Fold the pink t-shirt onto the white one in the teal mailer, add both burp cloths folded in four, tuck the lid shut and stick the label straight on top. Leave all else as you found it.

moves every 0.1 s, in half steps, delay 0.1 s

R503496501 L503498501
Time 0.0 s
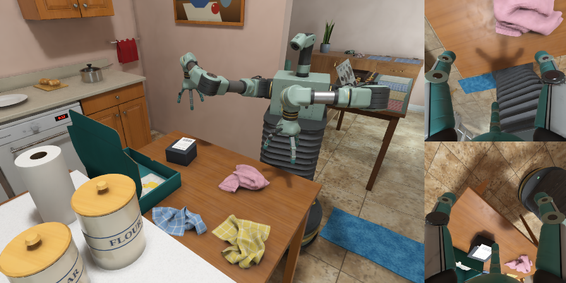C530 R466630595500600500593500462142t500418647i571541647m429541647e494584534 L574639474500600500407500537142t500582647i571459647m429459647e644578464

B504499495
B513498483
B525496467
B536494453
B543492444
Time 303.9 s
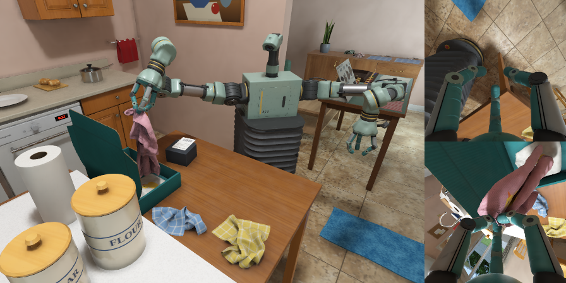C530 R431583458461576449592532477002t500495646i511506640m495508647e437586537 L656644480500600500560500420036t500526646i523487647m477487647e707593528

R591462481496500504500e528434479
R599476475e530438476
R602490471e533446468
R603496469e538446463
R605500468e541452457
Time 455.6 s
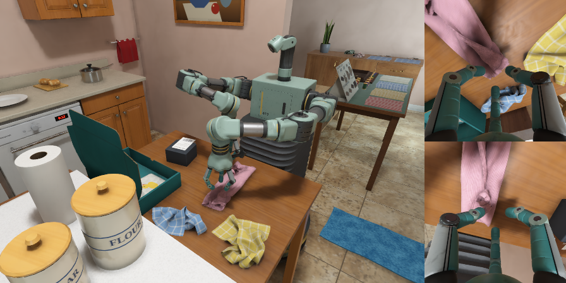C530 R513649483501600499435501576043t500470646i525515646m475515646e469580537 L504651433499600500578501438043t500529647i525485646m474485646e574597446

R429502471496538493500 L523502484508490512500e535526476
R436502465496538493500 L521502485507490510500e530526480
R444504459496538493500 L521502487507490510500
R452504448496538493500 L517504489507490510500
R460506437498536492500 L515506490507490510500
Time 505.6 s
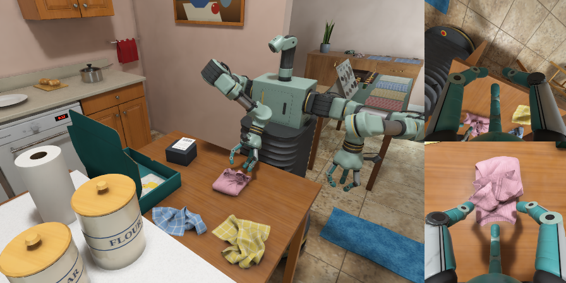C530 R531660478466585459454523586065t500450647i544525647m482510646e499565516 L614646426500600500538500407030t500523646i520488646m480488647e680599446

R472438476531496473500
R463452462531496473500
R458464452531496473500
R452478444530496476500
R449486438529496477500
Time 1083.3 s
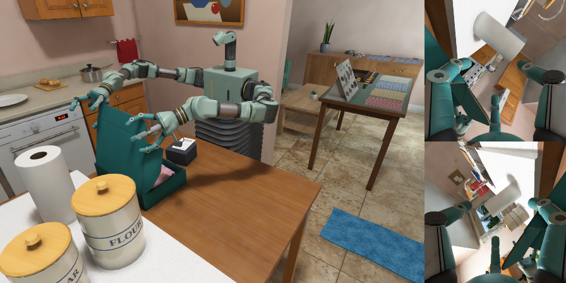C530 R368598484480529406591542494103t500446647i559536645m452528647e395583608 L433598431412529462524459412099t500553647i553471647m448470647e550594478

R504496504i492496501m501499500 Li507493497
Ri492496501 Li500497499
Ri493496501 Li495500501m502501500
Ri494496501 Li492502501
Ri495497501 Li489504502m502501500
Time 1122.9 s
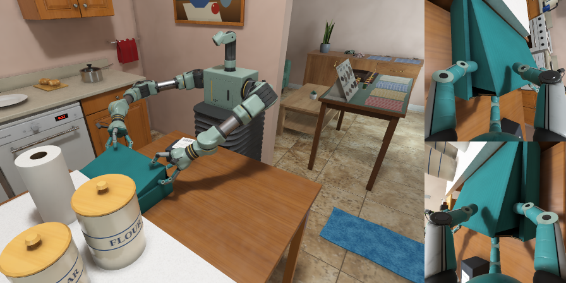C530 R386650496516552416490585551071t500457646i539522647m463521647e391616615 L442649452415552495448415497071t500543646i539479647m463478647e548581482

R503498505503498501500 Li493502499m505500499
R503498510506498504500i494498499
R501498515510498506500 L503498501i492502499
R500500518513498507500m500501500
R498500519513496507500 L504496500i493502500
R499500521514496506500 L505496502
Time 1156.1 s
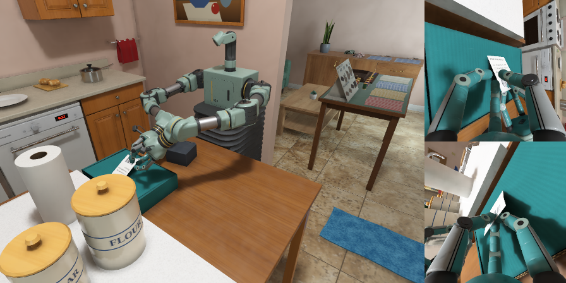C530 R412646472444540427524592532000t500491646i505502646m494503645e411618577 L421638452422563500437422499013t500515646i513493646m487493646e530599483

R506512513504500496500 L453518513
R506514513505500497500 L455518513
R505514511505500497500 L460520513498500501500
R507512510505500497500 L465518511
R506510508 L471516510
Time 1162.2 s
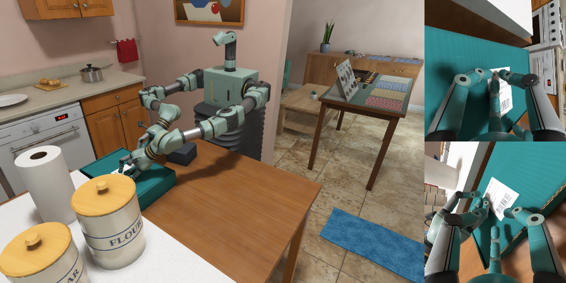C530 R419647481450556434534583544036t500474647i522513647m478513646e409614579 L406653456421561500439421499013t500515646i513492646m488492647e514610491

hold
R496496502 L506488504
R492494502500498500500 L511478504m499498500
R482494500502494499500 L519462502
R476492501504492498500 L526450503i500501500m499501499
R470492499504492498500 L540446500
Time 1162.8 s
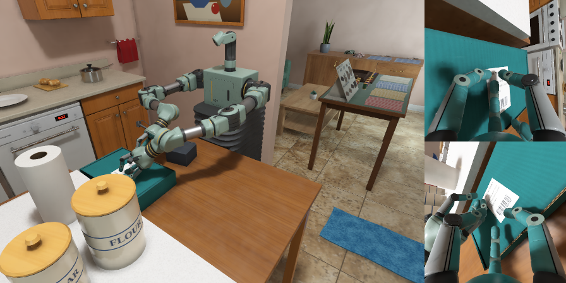C530 R417647481451557434534582545036t500474647i522513647m478513646e408614579 L407650455421562500438421499015t500515646i513491647m487491647e515608490

R469492496504494498500 L555448499499500498500
R468494485505496497500 L577452497
R469494473504498496500 L594452495
R469496460506500495500 L605454495499500498500
R466498450506500495500 L610458496e603458473
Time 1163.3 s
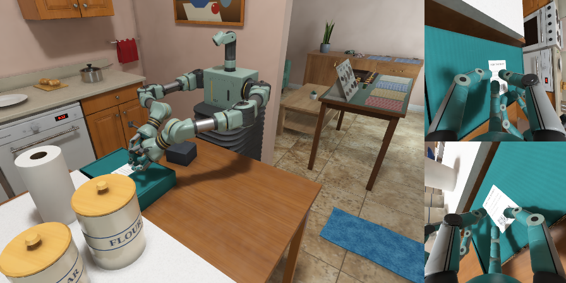C530 R410646478455560434534580549036t500474647i522513647m478513646e407612581 L420640454422562499438422500014t500515646i513492646m487492646e530600483

R467500447507500496500 L611462498501502497500e602464480
R467500447507500496500 L614464499501502497500e602470485
R470502453 L614466501e602480489
R470504459503500496500 L613468502500500496500e600484495
R473506464503500496500 L604472506e591488499
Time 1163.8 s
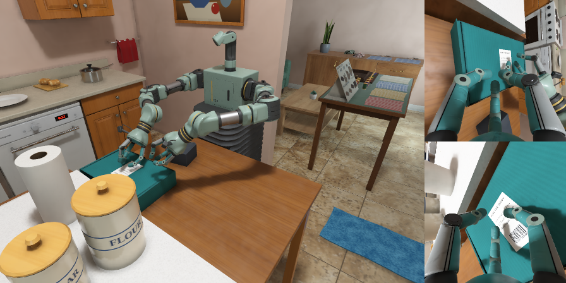C530 R403647467456565437536576553036t500474647i522513647m478513646e413610574 L443633452422563499437422500014t500515646i513492646m487492646e553592479

R478508469503500496500 L589476507e577494502
R481510476 L570482510e560496504
R485510483502500499500 L556486510
R491510491 L546486511
R495508498 L539486512
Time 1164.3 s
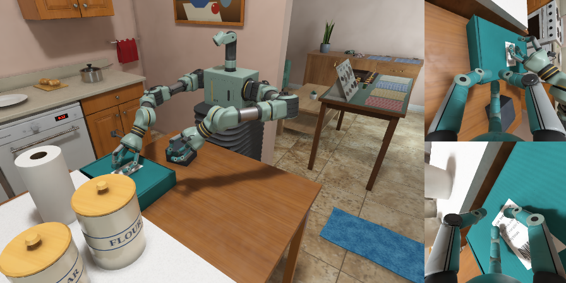C530 R399649461458567439538575555036t500474647i522513647m478513646e419611568 L460629453423564499436423500014t500515646i513492646m487492646e570590479

R499508503 L535488512
R499508503 L532490511
R501508502 L528492511
R501508502 L523492511
L515494508
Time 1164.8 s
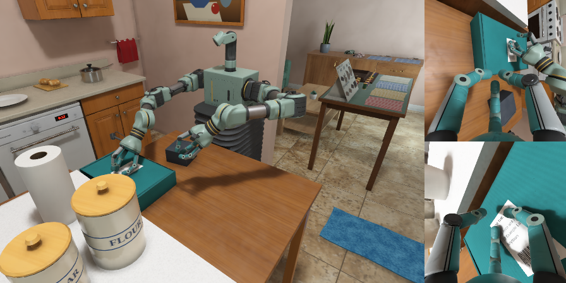C530 R399652460458567439538574555036t500474647i522513647m478513646e420612567 L467628455423564499436423500014t500515646i513492646m487492646e578589480

R500502504 L512494505
hold
hold
R500500504 L500496504
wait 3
Ri499502500
L497498504
Ri499503500 L496498502
Rm501502501
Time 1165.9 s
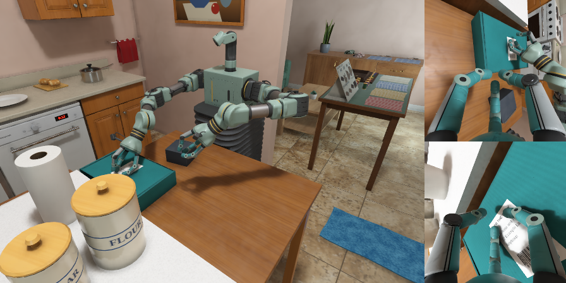C530 R399652460458567439538575555035t500474647i522512647m478512646e420613567 L469627455423564499436423500014t500515646i513492646m487492646e580589480

Ri500503500
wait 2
R500502504
hold
R500504504
R500506504i501503501m500503501
Rm499504500
hold
Ri501504501
hold
R499500503m499505501
R499496503i502505502
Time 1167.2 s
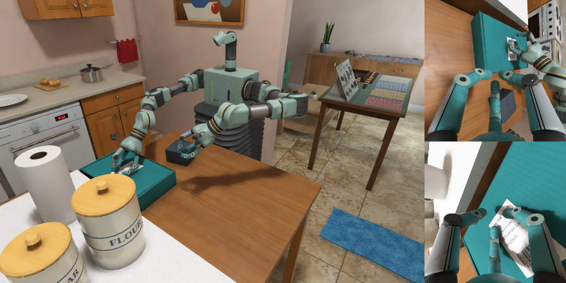C530 R399653460458566438538575555034t500474647i521512646m478511646e420613567 L468627455423564499436423500014t500515646i513492646m487492646e580589480

R499490503
R500486504m499505501
R504482509
R508480516m499502501
R513482522i500499500m500498500 L500496504
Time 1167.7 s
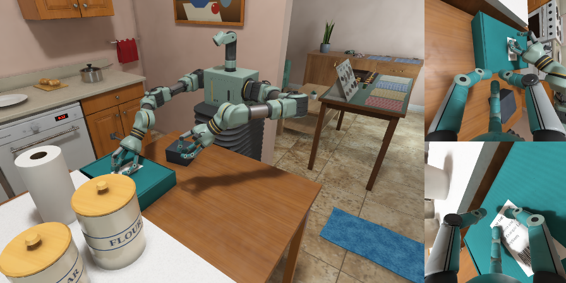C530 R399651460458567439538574555038t500474647i522516647m478516647e420612567 L468628455423564499436423500014t500515646i513492646m487492646e580589480

R517486530i499497499m500496500
R519494533
R520500535
R519506533
R516508528
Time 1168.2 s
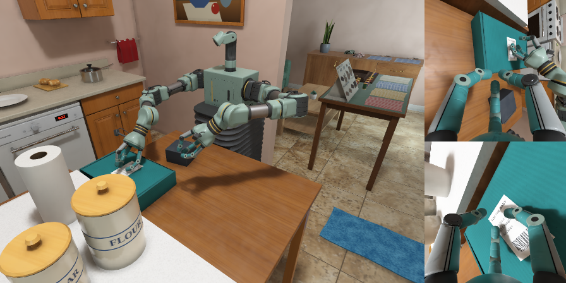C530 R402649465458566438538575555036t500474647i522513647m477513647e416611571 L468627455423564499436423500014t500515646i513492646m487492646e580589480

R512508519
R505508511
R503508505
R502508504
R501508502
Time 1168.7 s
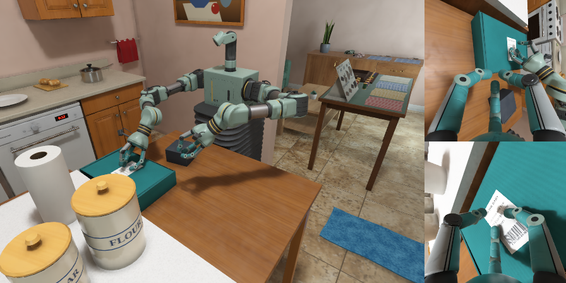C530 R404652468458567439538575555036t500474647i522513647m477513647e413613574 L468627455423564499436423500014t500515646i513492646m487492646e580589480

R499506503
R499506503
Rm500501500
R499504503
R499504503m501502500
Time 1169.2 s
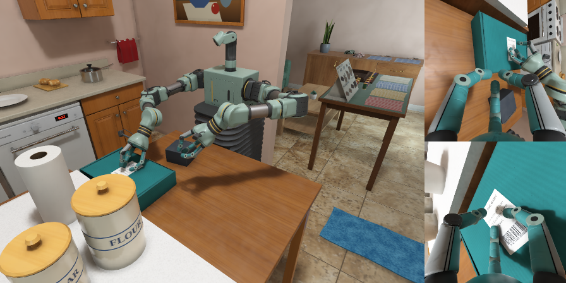C530 R404653468458567438538575555034t500474647i522511646m478511646e414614574 L468627455423564499436423500014t500515646i513492646m487492646e580589480

Rm500503500
Ri501503501
Rm500504500
hold
R499502503i501504501
R499498503m500504501
R499492503i501505501m500505501
R500488504
R504484507m500504501
R506480513
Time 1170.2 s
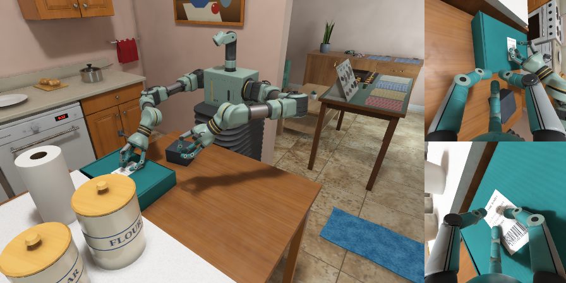C530 R404652468458567439538575555036t500474647i522514647m478514646e414613574 L468628455423564499436423500014t500515646i513492646m487492646e580589480

R512480519i501500500m500499500e495486503
R515482526i500498500m500497500
R518490531i500497500
R520498535
R521504532
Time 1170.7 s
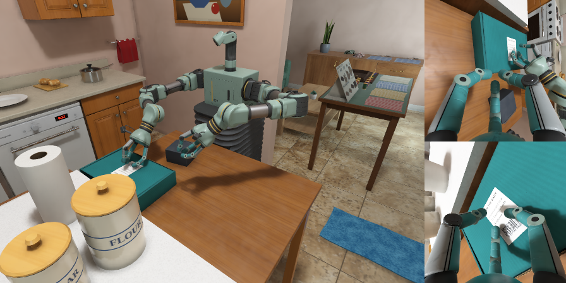C530 R407649472458567438538575555036t500474647i523513647m478513647e411611576 L468627455423564499436423500014t500515646i513492646m487492646e580589480

R517508530
R513510522
R507510514
R504508507
R500508504
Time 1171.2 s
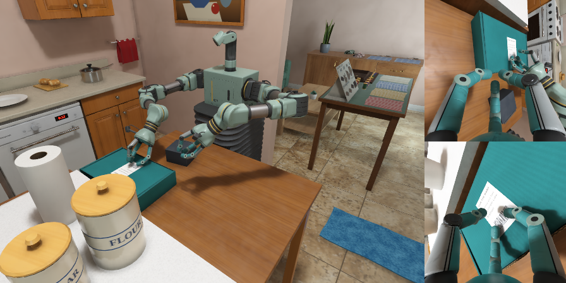C530 R410652476458567439538575555035t500474647i522513647m478513647e409612578 L468627455423564499436423500014t500515646i513492646m487492646e580589480

R502508504
R500506504
R500506504
Rm499501500
R499506503
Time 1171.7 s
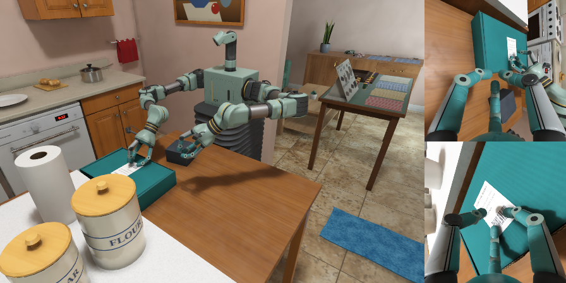C530 R410653477458566438538575555034t500474647i522511647m478511647e409613579 L468627455423564499436423500014t500515646i513492646m487492646e580589480

Ri499503500
Rm499503500
hold
Ri500504501m500504501
R501502502i500505501m500504501
hold
R502494504i500506501m500505502
R503484505
R504468507
R504456507
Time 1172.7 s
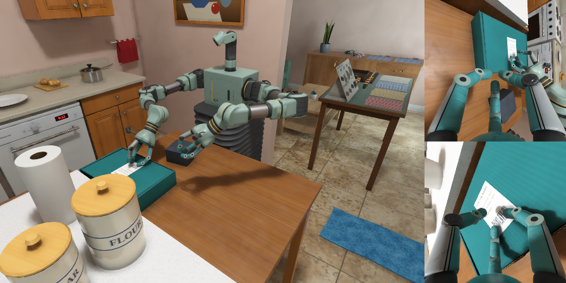C530 R410653477458567439538575555035t500474647i521513647m478513647e409613579 L468628455423564499436423500014t500515646i513492646m487492646e580589480

R502450508i501499500m500499500
R504460507i501497500m500498499
R501472506
Rm500498499
hold
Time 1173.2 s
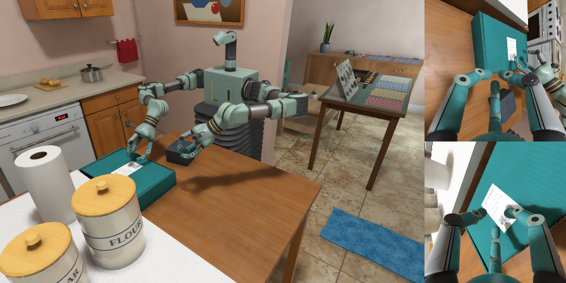C530 R411645477458567439538575555036t500474647i523514647m478514647e408608579 L468627455423564499436423500014t500515646i513492646m487492646e580589480

hold
R502490508t500497500i503501500m496502500 L505494506t500505500i504498500m496498500
R504482516498498501500t500488500i510506500m489506500 L511490508t500513500i511494500m489494500
R506470526496496502500t500480500i517510500m482510500 L521486512t500521500i518490500m482490500
R510460533496496502500t500477500i520512500m479512500 L529484512t500525500i523487500m477487500
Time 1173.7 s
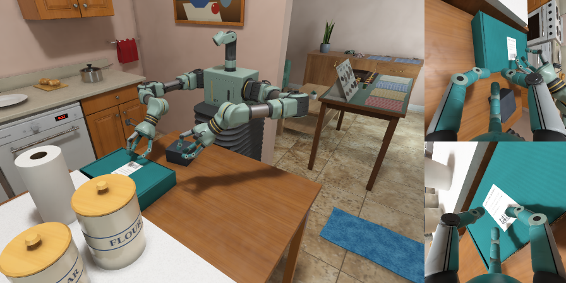C530 R411643478458566438537575555049t500467647i528516647m472516647e408607579 L469627455423564499436423500029t500524646i519489646m481489646e580589480

R510454538495494503500m485509500 L534482514t500526500i524486500m476486500
R512454541t500492499 L535482516
R513458543495494503500 L535484516t500509500
R511458544495494503500 L535484516m496498500
R512460546496494504500 L537484515
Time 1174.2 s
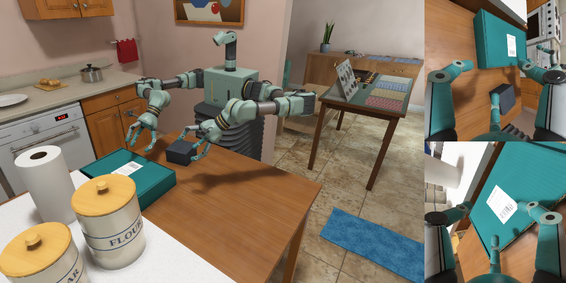C530 R413635486459563434534577554089t500447646i545526647m455526647e404603585 L476624458423564499436423500088t500553647i545474647m455474646e587589482

R511462548496494504500 L538484517
R512464550496494502500 L538486517
R512466550496492502500 L538486517
R510468551496492502500 L537486515
R511470553496492502500 L537486515
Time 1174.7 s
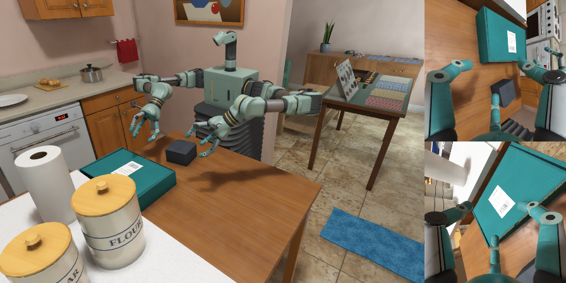C530 R416628495461560431530580553089t500447646i545526647m454526647e399599593 L484622460423564499436423500089t500553647i545474647m454474647e595589485

R511470553496492502500 L537488515
R512472555496492502500 L536488518
R512474555496492502500 L535490516
R512474555496492502500 L535490516
R513476556496492502500 L537490515
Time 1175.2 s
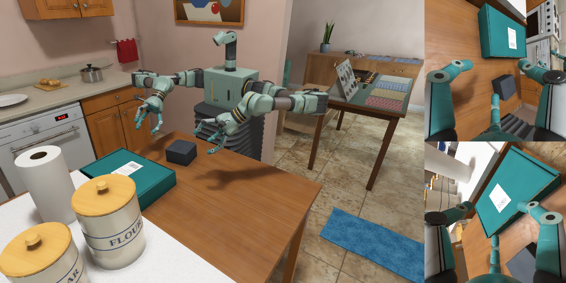C530 R418622505464558427525582552089t500447646i545526647m454526647e395596601 L491620463423564499436423500089t500553647i546474647m454474647e602590487

R512478555496492502500 L535490516
R509484549496492502500 L530492514
R506488539 L521494512
R504492525 L513496509
R502494513500498500500
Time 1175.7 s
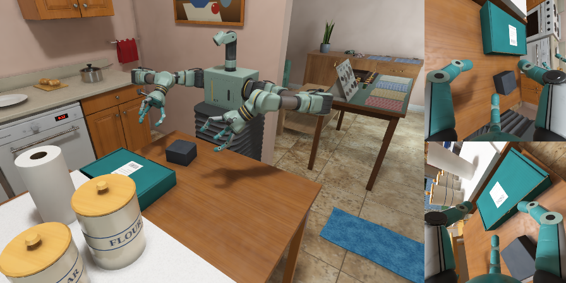C530 R420619515467556424522583551089t500447646i545526647m454526647e392595610 L497619465423564499436423500089t500553647i546474647m454474647e607592490

hold
R502498504 L501496502
hold
hold
hold
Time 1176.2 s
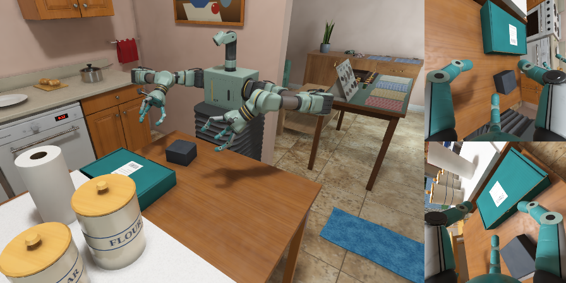C530 R421619515468556424521583552089t500447646i545526647m454526647e392594611 L498619465423564499436423500089t500553647i546474647m454474647e608592490

hold
hold
hold
hold
hold
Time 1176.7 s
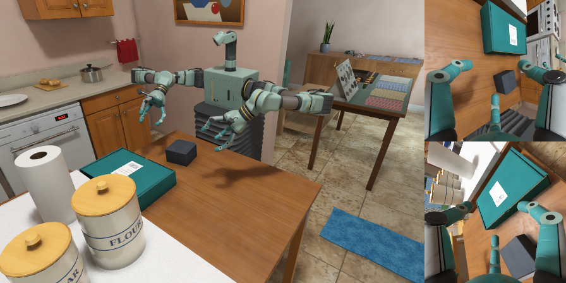C530 R421619515468556424521583552089t500447646i545526647m454526647e392594611 L498619465423564499436423500089t500553647i546474647m454474647e608592491

done
